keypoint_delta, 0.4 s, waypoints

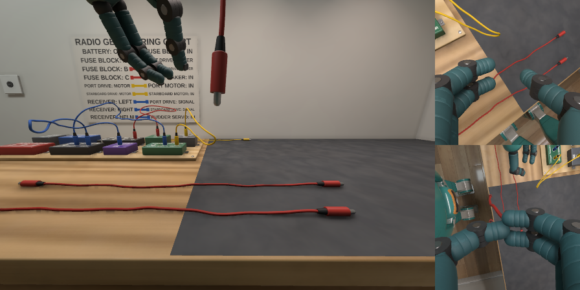R 37 -304 132, -29 94 15, 11 -13 99, 0, tips 0 -7 129, 12 3 130, -12 4 130. L -71 -67 229, 47 82 33, 78 -21 -59, 26, tips 0 22 146, 12 -21 147, -12 -20 146. Base. Head 0 13. Camera 124, 0 22 98, 100 0 0

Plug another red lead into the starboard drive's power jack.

R498500500501500499501500499t500504497i500498498m500497498 L499500500497501502504499497t500500500i500499499m500500500 B500542499 E498499
